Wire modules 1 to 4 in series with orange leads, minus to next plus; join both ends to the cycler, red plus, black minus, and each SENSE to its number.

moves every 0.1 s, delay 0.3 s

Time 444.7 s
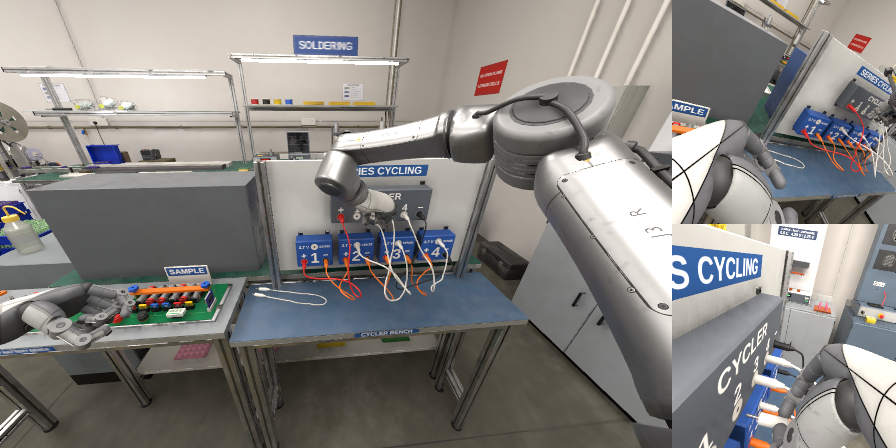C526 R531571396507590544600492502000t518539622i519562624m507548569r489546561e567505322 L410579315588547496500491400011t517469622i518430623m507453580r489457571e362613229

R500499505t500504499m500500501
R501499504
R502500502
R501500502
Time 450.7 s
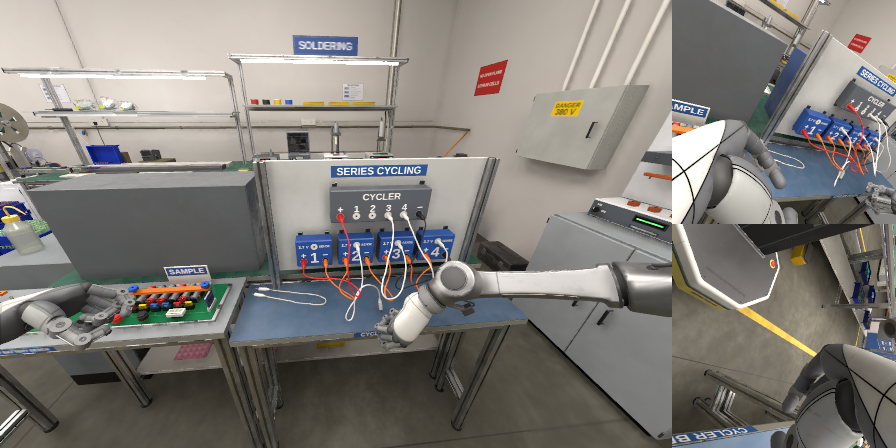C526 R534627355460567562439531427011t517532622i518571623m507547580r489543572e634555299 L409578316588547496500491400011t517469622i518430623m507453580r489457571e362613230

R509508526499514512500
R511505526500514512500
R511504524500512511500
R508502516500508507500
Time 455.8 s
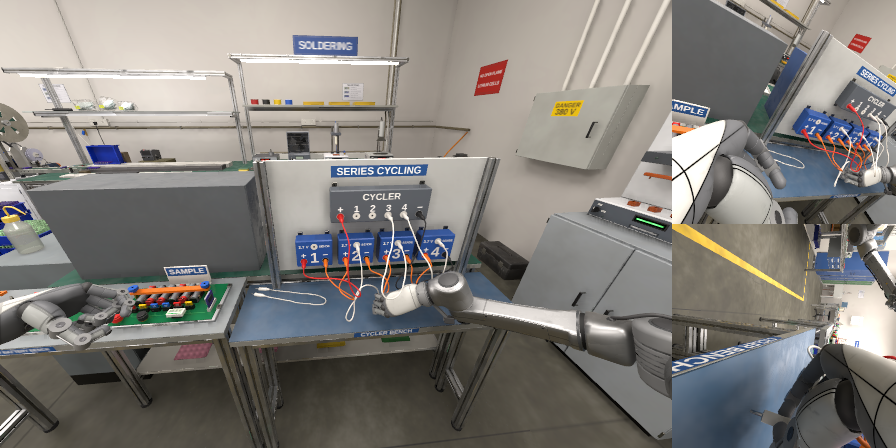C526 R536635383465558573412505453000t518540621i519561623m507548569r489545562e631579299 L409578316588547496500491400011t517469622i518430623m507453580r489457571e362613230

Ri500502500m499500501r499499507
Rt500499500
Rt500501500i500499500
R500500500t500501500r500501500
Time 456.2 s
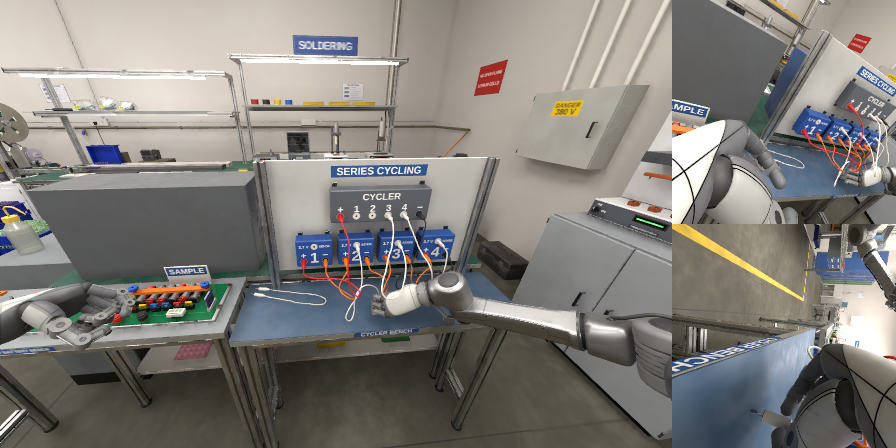C526 R536635383465558573412505453006t517534622i518567624m507547580r490543571e631579299 L409578316588547496500491400011t517469622i518430623m507453580r489457571e362613230

Rr500501499
Rr501500498
hold
Rr501500498
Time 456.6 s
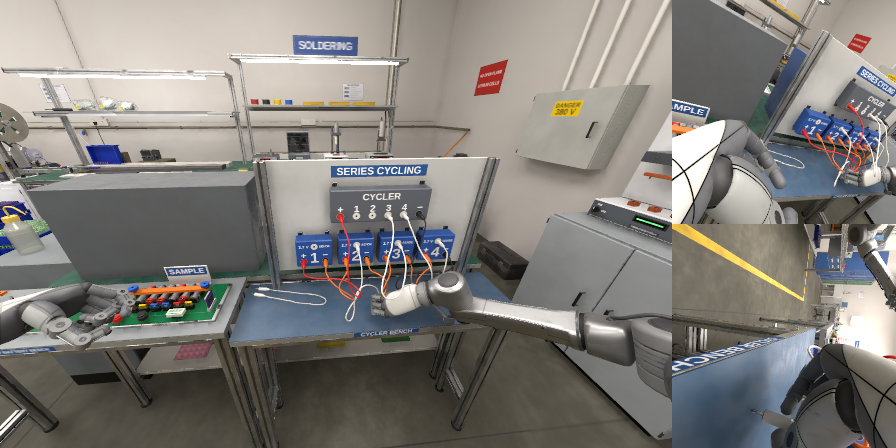C526 R536636384465558573412505453006t517534622i518568624m506547580r489543575e631579300 L409578316588547496500491400011t517469622i518430623m507453580r489457571e362613230

Rr500500498
Rt500503500i500497500
Rt501505500i500495500
Rt501505500i501495500
Rt501505500i501494500
Rt500504499i500496498
Rt502516493i503483491m500501498r500500498
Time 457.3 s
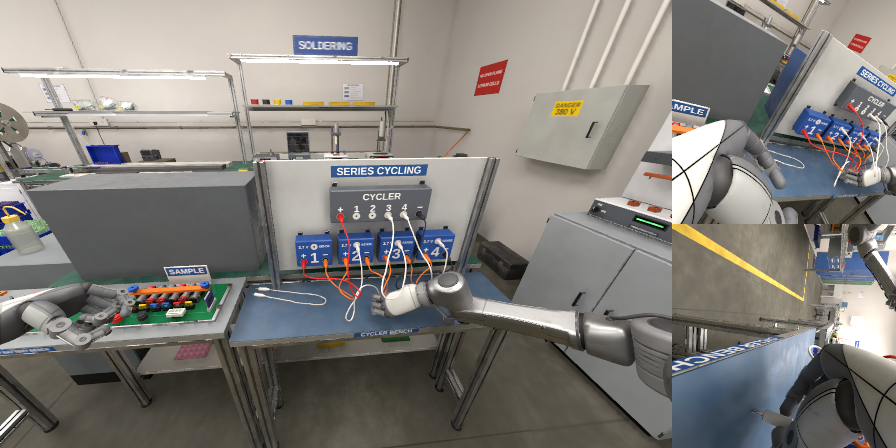C526 R536636384465558573412505453002t518538622i519565624m506546580r489543571e631579300 L409578316588547496500491400011t517469622i518430623m507453580r489457571e362613230

Rt503528486i505473482m501500496r500500497
Rt504532482i506470478r500500497
Rt504531483m500500497r500500497
Rt504531484i506471479m500500497r500500497
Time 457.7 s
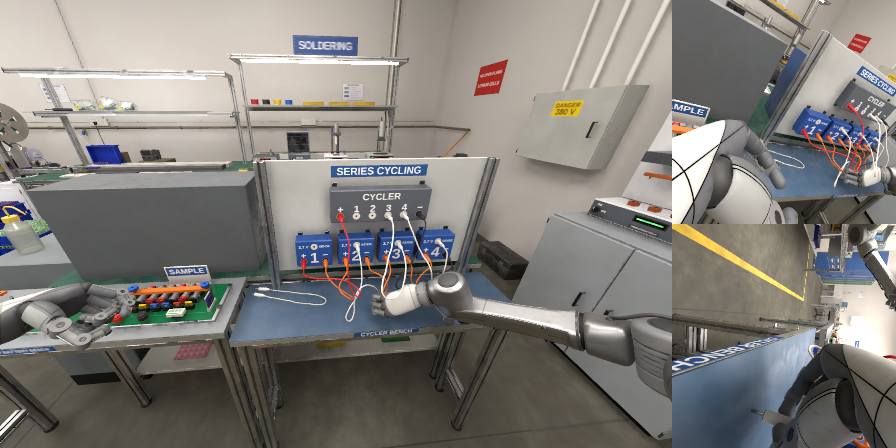C526 R536636384465558573412505453000t518540622i521562624m507547578r489543570e631579300 L409578316588547496500491400011t517469622i518430623m507453580r489457571e362613230

Rt504530484m500500497r500500497
Rt504530484m500500497r500500497
Rt504530484m500500497r500501497
Rt504530484m500500497r500501497
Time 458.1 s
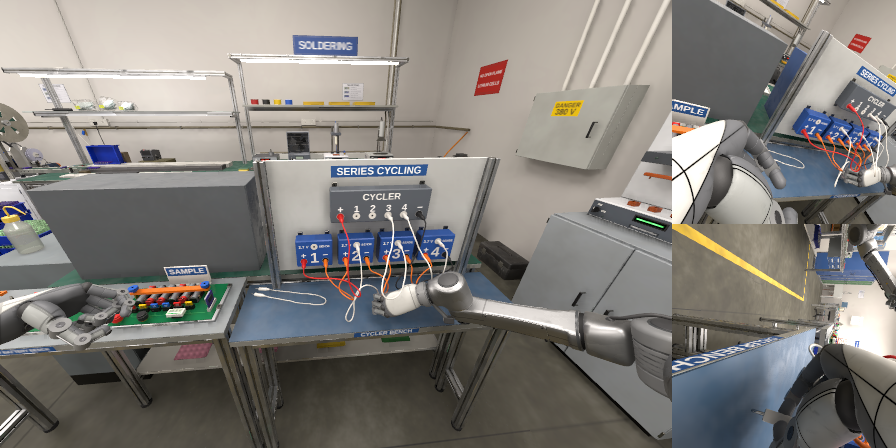C526 R536636384465558573412505453000t518541621i519562623m507547574r490543566e631579300 L409578316588547496500491400011t517469622i518430623m507453580r489457571e362613230

Rt504530484m500500497
Rt504530484m500501497r500501498
R501498498t504530484
R502495496t504530484m500501499r499501499
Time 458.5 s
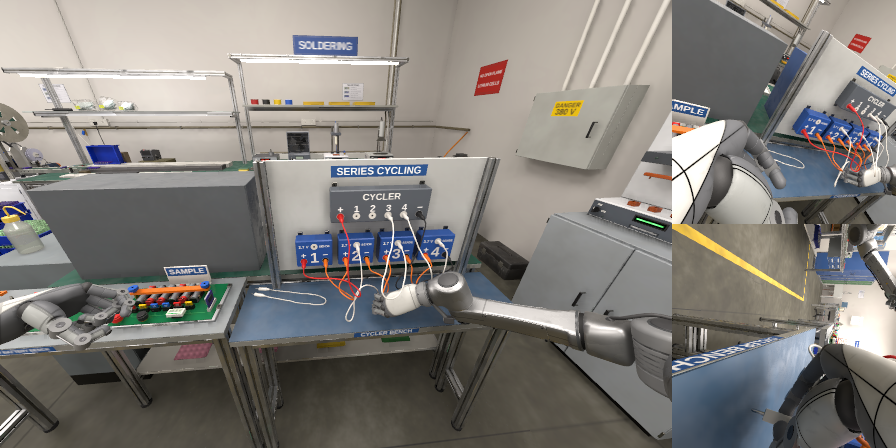C526 R536636384465558573412505453000t518541621i519562623m507547570r490544562e631579300 L409578316588547496500491400011t517469622i518430623m507453580r489457571e362613230

R505493490500499499500t504530484m500501499r499502499
R510493479501497498500t504530484
R510494471501493495500t504530484
R501495471501489492500t504530484
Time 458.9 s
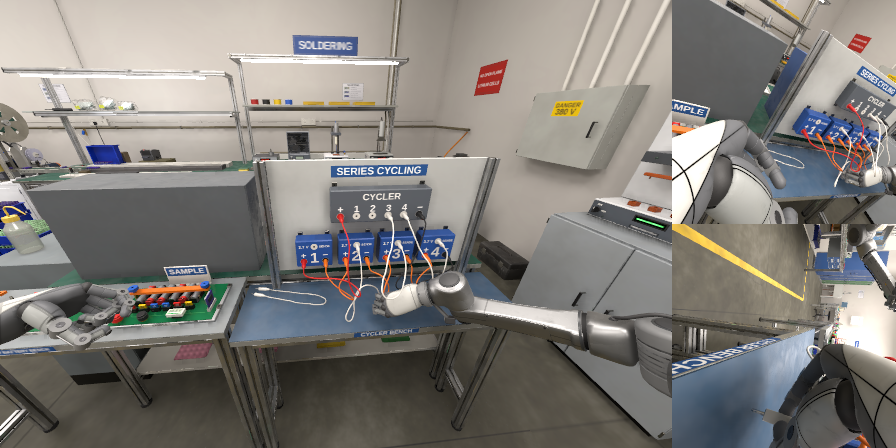C526 R537635382465558573412505453000t518541621i519562623m507548568r489545561e631579299 L409578316588547496500491400011t517469622i518430623m507453580r489457571e362613230

R492495474502486489500t504530484
R490494474502485488500t504530484
R492492473502485488500t504530484
R493489472502484488500t504530484
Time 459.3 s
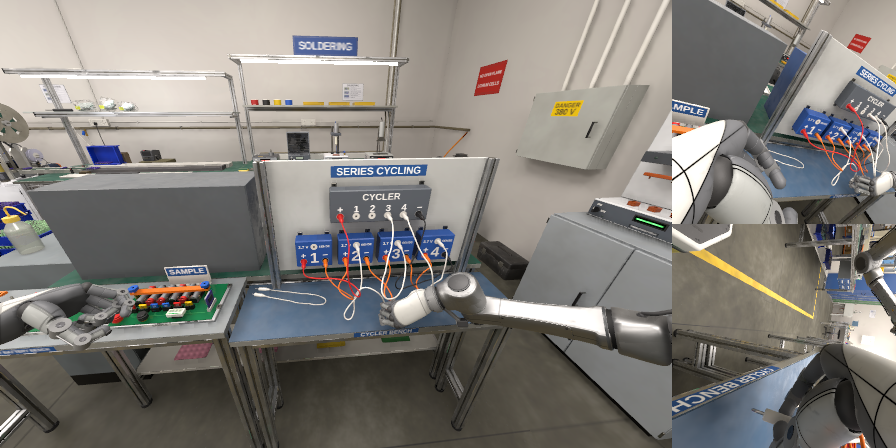C526 R538633371461560570419515443000t518541621i519562623m507549567r489547560e636572296 L409578316588547496500491400011t517469622i518430623m507453580r489457571e361613230

R495486473501484487500t504530484
R495483474501485487500t504530484
R496481476502485488500t504530484
R497478478502484488500t504530484
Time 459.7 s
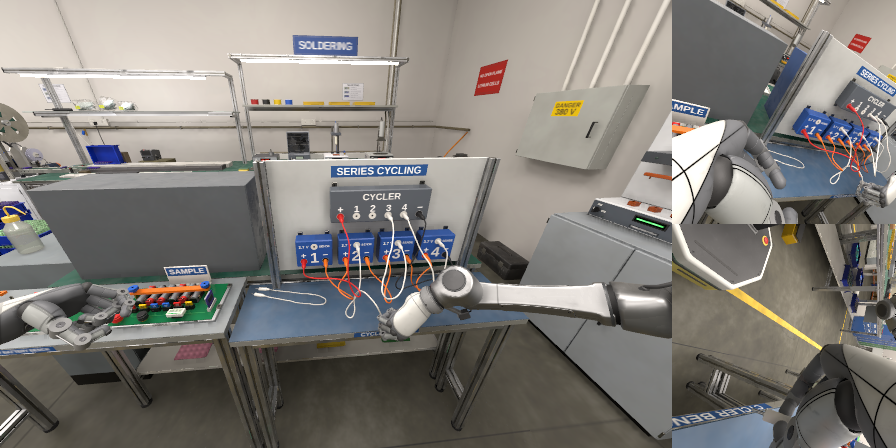C526 R534628358457565562441532426000t518541621i519562623m507549567r489547560e634557300 L409578316588547496500491400011t517469622i518430623m507453580r489457571e362613230

R498476480502484487500t504530484e489471509
R498474484501485487500t504530484
R498473488501485487500t504530484
R498473493502485488500t504530484
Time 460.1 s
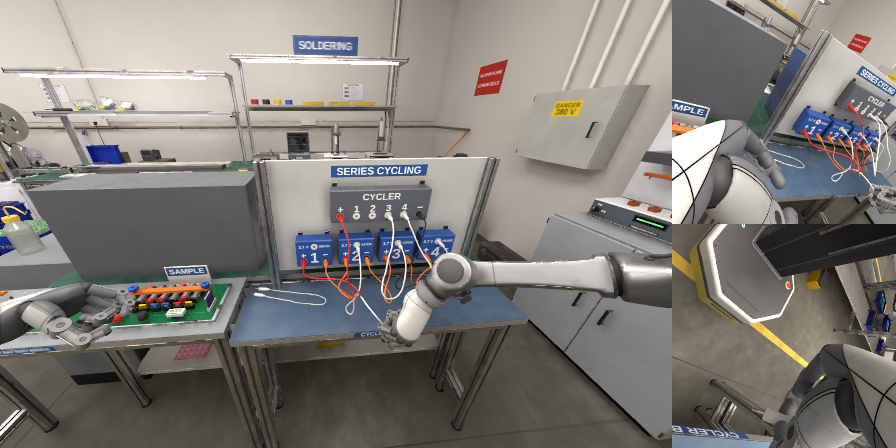C526 R533619348456571555466544417000t518541621i519562623m507549567r489547560e631544303 L409578316588547496500491400011t517469622i518430623m507453580r489457571e362613230

R498472497502485488500t504530484
R498471501502485488500t504530484
R499472505502485487500t504530484
R499473509502485487500t504530484
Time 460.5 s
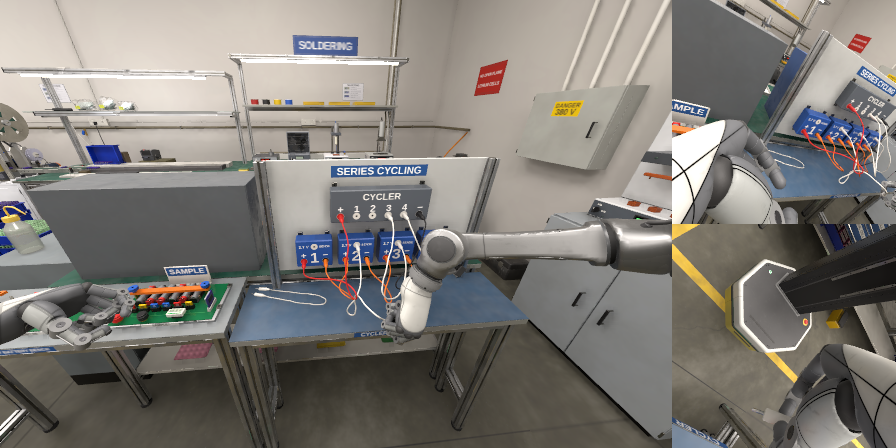C526 R533610344457576549490550414000t518541621i519562623m507549567r489547560e627537305 L409578316588547496500491400011t517469622i518430623m507453580r489457571e362613230

R499473511502485488500t504530484
R500474513503485488500t504530484e474481513
R500475515503485487500t504530484e474480512
R499476516503485487500t504530484e472482512
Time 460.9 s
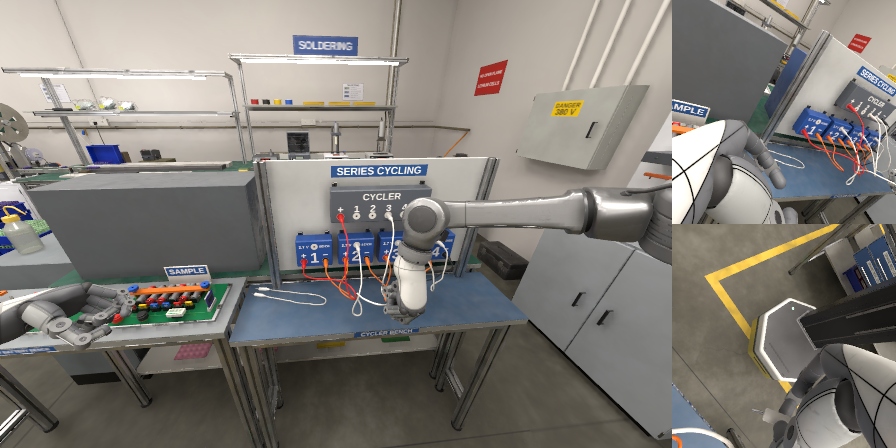C526 R532598347462582542519551416000t518541621i519562623m507549567r489547560e619529310 L409578316588547496500491400011t517469622i518430623m507453580r489457571e362613230

R499477518503485488500t504530484
R500479519503485488500t504530484
R500480519503485487500t504530484
R500481520503485487500t504530484
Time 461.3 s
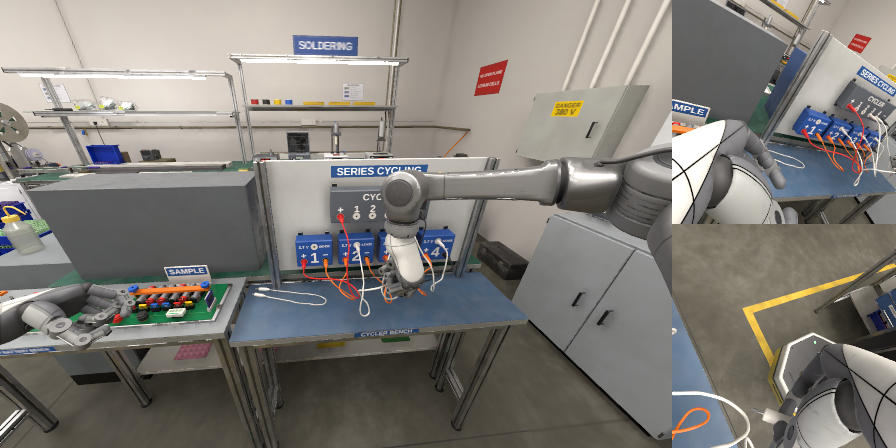C526 R532588353468587537547549426000t518541621i519562623m507549567r489547560e609521315 L409579316588547496500491400011t517469622i518430623m507453580r489457571e362613230

R499482521503485488500t504530484
R499485521503485488500t504530484
R499487522503486488500t504530484
R499488523503485487500t504530484
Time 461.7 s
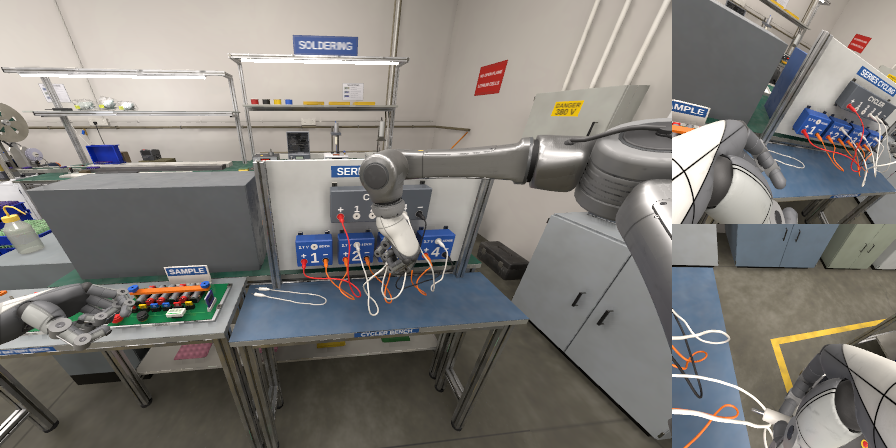C526 R533580362476591533570540441000t518541621i519562623m507549567r489547560e598515318 L409578315588547496500491400011t517469622i518430623m507453580r489457571e362613230

R499489524503485487500t504530484
R499489524504485488500t504530484
R499491524504485488500t504530484
R499492525503485488500t504530484
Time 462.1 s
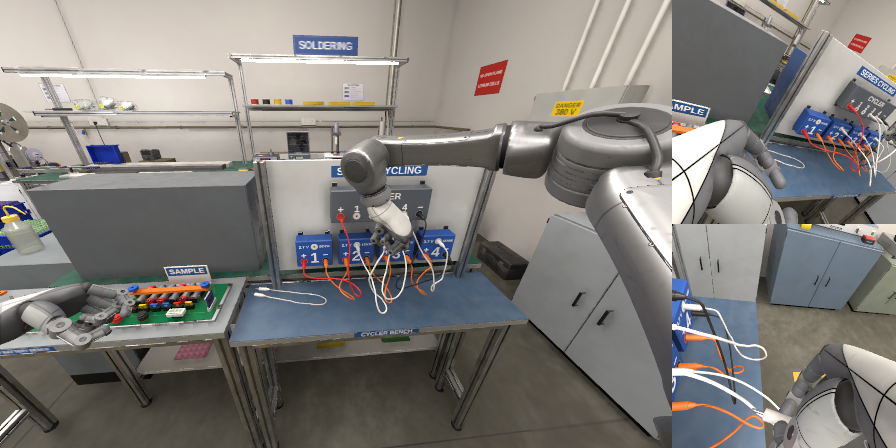C526 R532575374487594532589525463000t518541621i519562623m507549567r489547560e585510321 L409578315588547496500491400011t517469622i518430623m507453580r489457571e362613230

R498493525503485488500t504530484
R498495525504485488500t504530484
R498496525504485488500t504530484
R498497525503485488500t504530484e479497502
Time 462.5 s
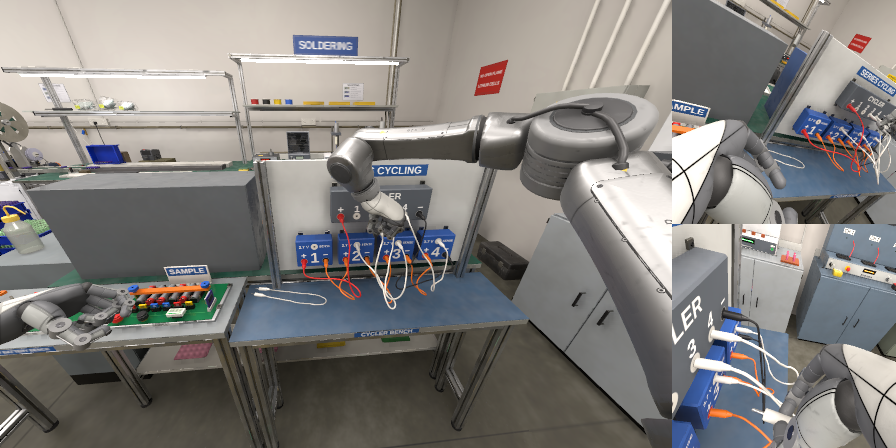C526 R532572383495594533598512482000t518541621i519562623m507549567r489547560e578509322 L409578315588547496500491400011t517469622i518430623m507453580r489457571e362613230

R498498521503487490500t504530484
R499498511502492494500t504530484
Rt504530484
R501499499501500500500t504530484
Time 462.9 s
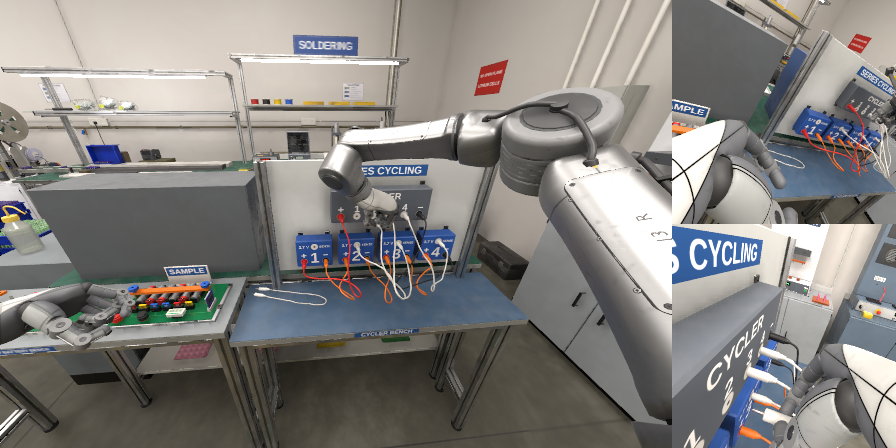C526 R531571395503593536600495505000t518541621i519562623m507549567r489547560e570508323 L410579315588547496500491400011t517469622i518430623m507453580r489457571e362613229

Rt504530484
Rt504530484
Rt504530484
Rt504530484
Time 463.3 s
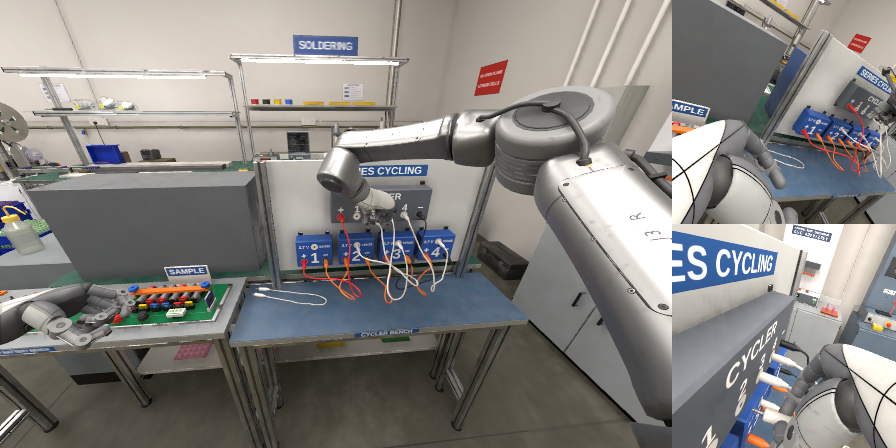C526 R531571396505593538599491509000t518541621i519562623m507549567r489547560e568507323 L410579315588547496500491400011t517469622i518430623m507453580r489457571e362613229

Rt504530484
R501499500t504532483i507469478
R501500503501502500500t504533482i507468477
R501501507501504500500t504533482i507468476
R501500507t504533482i507468476
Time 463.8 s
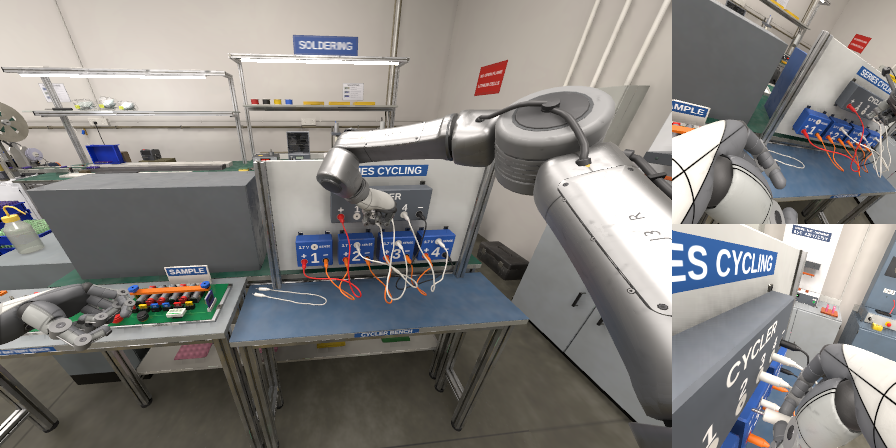C526 R531571397505593538599491509000t518541621i519562623m507549567r489547560e568507323 L410579315588547496500491400011t517469622i518430623m507453580r489457571e362613229

R501499506t504533482
R501499504t504533482
R501499502t504532482
R501499502t504532482
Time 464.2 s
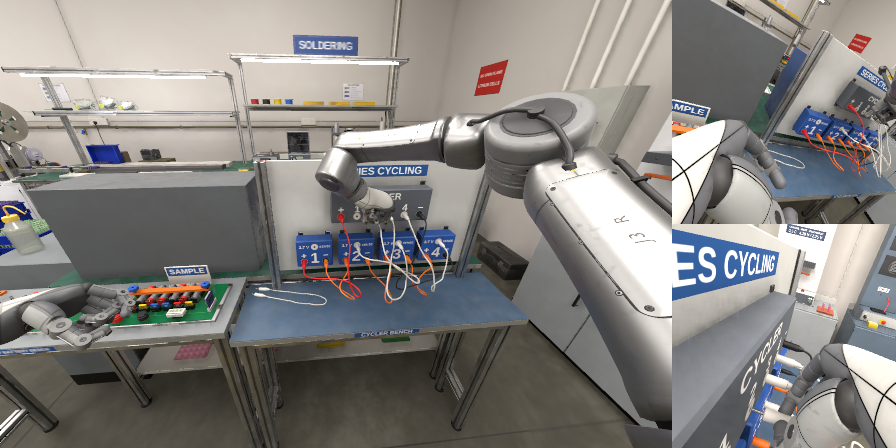C526 R531571399506592538599491505000t518542621i519562624m507549567r489547560e566509324 L410579315588547496500491400011t517469622i518430623m507453580r489457571e362613229

R501499503t504533482
R501499504t504533482
R501499504t504532482
R501499503t504533482
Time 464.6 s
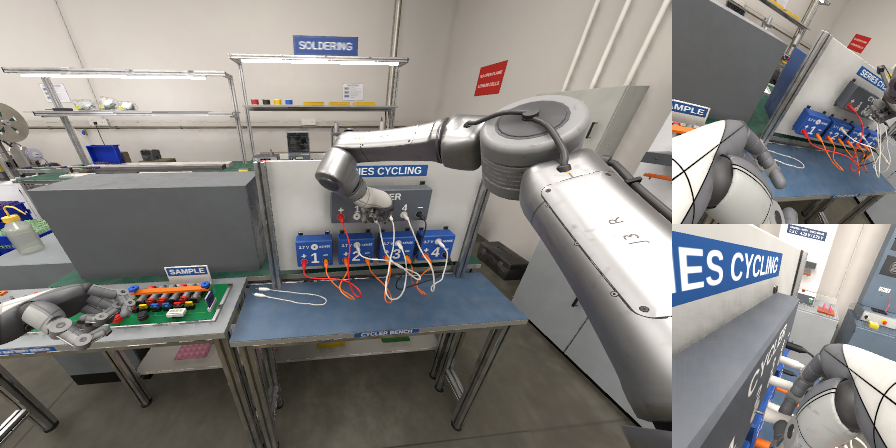C526 R531571401506592538599491505000t518542621i519562624m507549567r489547560e565510325 L410579315588547496500492400011t517469622i518430623m507453580r489457571e362613230

R501499503t504533482
R501500504t504532482
R501500504t504532482
R502500505t504532482
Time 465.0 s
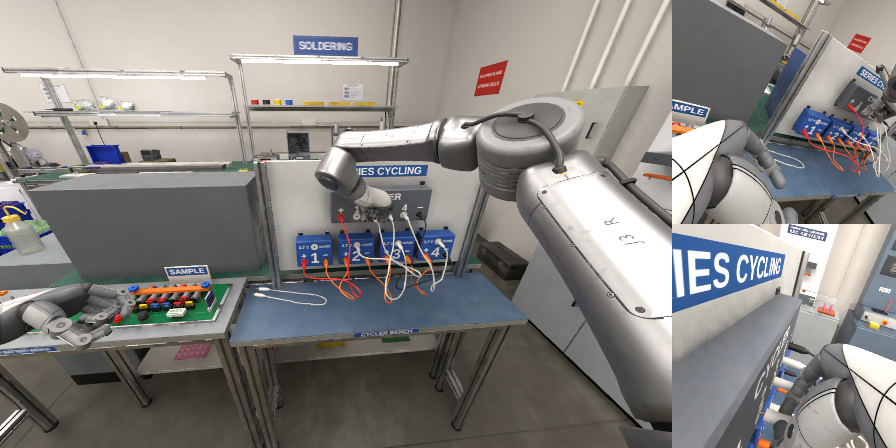C526 R531571402506592538599491505000t518542621i519563624m507549567r489547560e564510326 L410579316588547496500492400011t517469622i518430623m507453580r489457571e362613230

R502500506t504532482
R501500505t504532482
R502500505t504532482
R502499505t504532482
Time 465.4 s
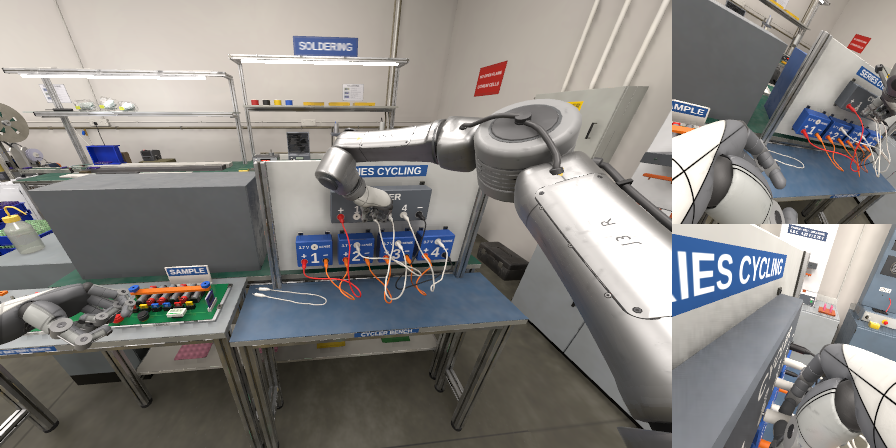C526 R531571403506592538599491505000t518542621i519562624m507549567r489547560e564511326 L410579316588547496500492400011t517469622i518430623m507453580r489457571e362613230

R502500506t504532482
R502500506t504532482
Rt504533482
Rt504533482
